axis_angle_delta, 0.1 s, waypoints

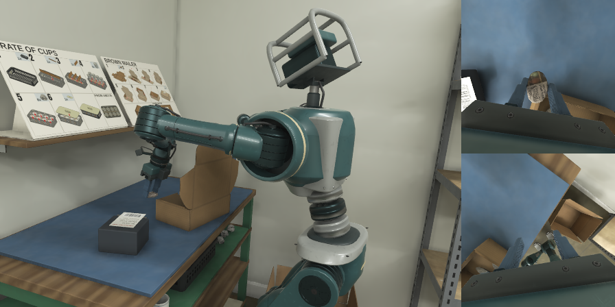R 461 -324 167, 1 0 -100, -53 -85 0, 60. L 570 133 118, 29 3 -96, 8 -100 -1, 41. Base. Camera -321 973 518, 53 -82 -19, -83 -55 6

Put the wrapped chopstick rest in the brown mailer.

right position: 0.0 -0.1 0.0; rotation: -0.85 0.45 -0.28 0.2
left position: -1.4 -2.9 0.3; rotation: -0.07 -0.83 0.56 2.8; gripper: 3.8
base: 0.0 0.0 0.0
